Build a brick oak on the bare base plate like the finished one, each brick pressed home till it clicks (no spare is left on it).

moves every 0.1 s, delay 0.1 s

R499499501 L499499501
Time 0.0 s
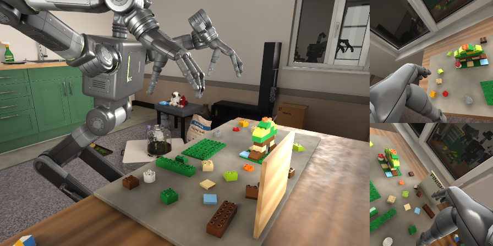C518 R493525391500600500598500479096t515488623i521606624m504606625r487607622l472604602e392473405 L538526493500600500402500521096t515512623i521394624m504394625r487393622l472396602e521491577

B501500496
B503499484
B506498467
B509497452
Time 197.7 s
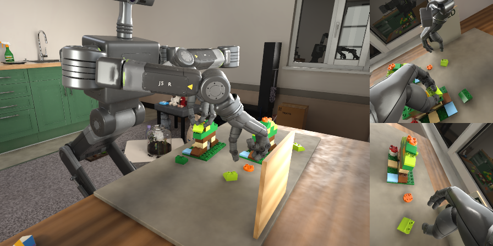C518 R541570397501600500598499518042t514518624i524575625m506575625r490540566l478539559e440512394 L511560439487597477418502558014t517469623i522450620m502432626r490457556l478458551e548512526

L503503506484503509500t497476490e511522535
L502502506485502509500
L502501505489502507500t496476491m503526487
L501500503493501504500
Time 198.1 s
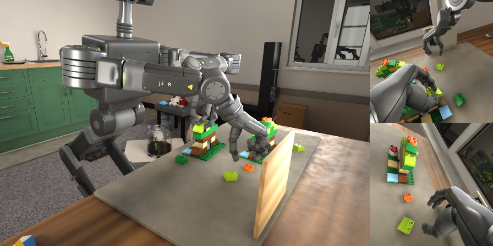C518 R541570397500600500598500518042t514518624i524575625m506575625r490540566l478539559e440512394 L511561441475588460420504560013t516469623i522449620m501432626r490457556l478458551e551520538

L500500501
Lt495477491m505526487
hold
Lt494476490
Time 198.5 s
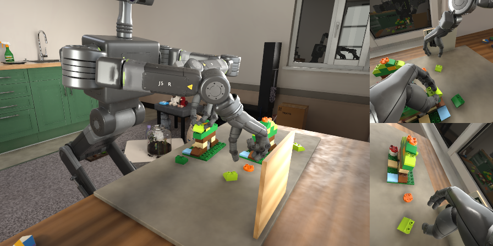C518 R541570397500600500598500518042t514518624i524575625m506575625r490540566l478539559e440512394 L512561441474587458420505560016t511473624i522450620m512432625r490457556l478458551e552521540

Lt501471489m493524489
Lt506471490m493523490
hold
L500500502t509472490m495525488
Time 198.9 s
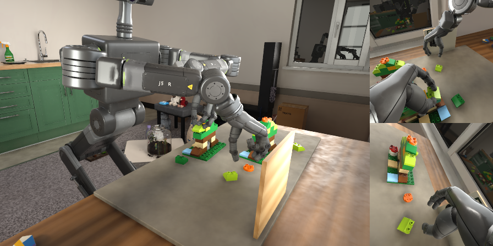C518 R541570397500600500598500518042t514518624i524575625m506575625r490540566l478539559e440512394 L512561441474587458420505560017t509472623i522450620m510432626r490457556l478458551e552521540

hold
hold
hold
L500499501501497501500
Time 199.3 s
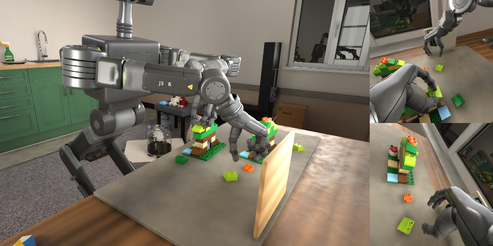C518 R541570397500600500598500518042t514518624i524575625m506575625r490540566l478539559e440512394 L512561441474587458420505560017t512472624i522449620m511432626r490457556l478458551e552521540

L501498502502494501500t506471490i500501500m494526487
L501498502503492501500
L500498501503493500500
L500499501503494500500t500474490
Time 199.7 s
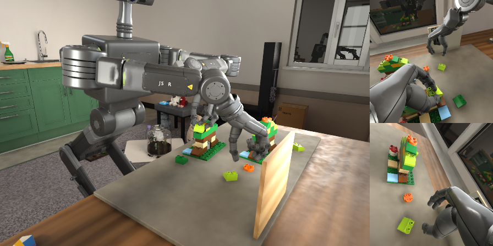C518 R541570397500600500598500518042t514518624i524575625m506575625r490540566l478539559e440512394 L512561441477588459415502552013t519469624i522449621m502433625r490457556l478458551e551521537

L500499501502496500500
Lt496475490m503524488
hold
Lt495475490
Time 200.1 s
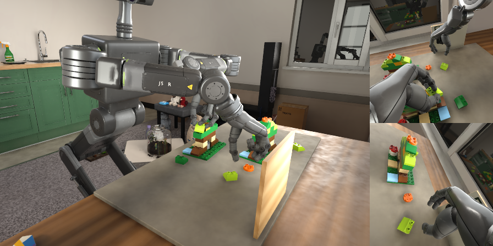C518 R541570397500600500598500518042t514518624i524575625m506575625r490540566l478539559e440512394 L512561441478589459413501549013t519469624i522449621m503433625r490457556l478458551e551520535

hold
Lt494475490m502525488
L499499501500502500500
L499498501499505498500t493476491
